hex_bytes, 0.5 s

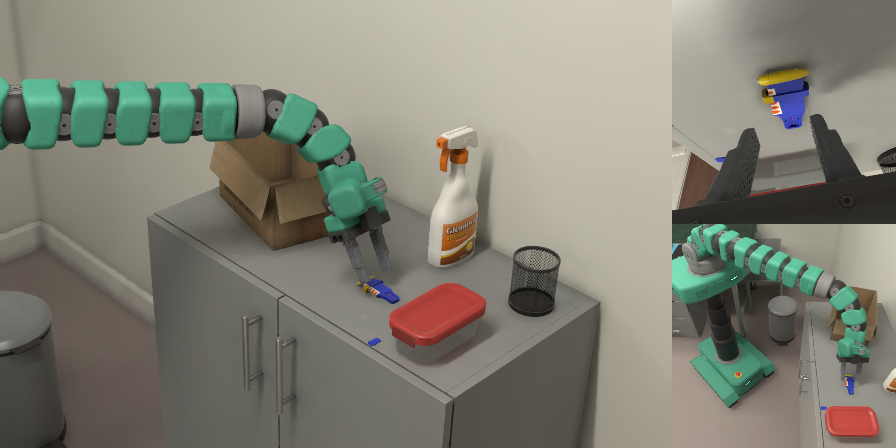R 88 1061 1669, 34 87 -35, 71 0 70, 46. Camera 1108, 1 50 87, 100 -2 0

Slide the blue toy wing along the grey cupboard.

84D83794D7DA70B7D594E
